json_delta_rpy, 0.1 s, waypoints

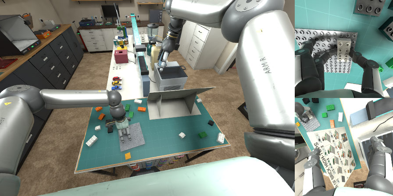R 682 -189 366, -2 24 -97, 96 -27 -9, 126, tips 0 -75 145, 23 74 147, 0 74 147, -23 74 147. L 432 101 35, -2 1 -100, 99 14 -1, 24, tips 0 21 143, 23 -77 145, 0 -21 146, -23 -77 145. Base. Camera 130 -12 697, 64 -10 -76, -15 -99 0

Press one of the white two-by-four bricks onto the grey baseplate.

{"right": {"position": {"x": -4.5, "y": 4.8, "z": 0.4}, "rotation": {"roll": -0.6, "pitch": -0.3, "yaw": 3.0}, "index": {"index_x": 0.0, "index_y": -0.1, "index_z": 0.0}}, "left": {"position": {"x": -1.1, "y": -0.8, "z": -8.7}, "rotation": {"roll": 0.2, "pitch": 0.1, "yaw": 0.3}, "grip": 0.07, "thumb": {"thumb_x": 0.0, "thumb_y": -21.8, "thumb_z": -8.9}, "index": {"index_x": 0.0, "index_y": -0.1, "index_z": -0.1}, "middle": {"middle_x": 0.0, "middle_y": 38.2, "middle_z": -19.0}, "ring": {"ring_x": 0.0, "ring_y": -0.1, "ring_z": -0.1}}, "base": {"forward": 0.6, "left": -0.3, "turn_left": 0.0}}
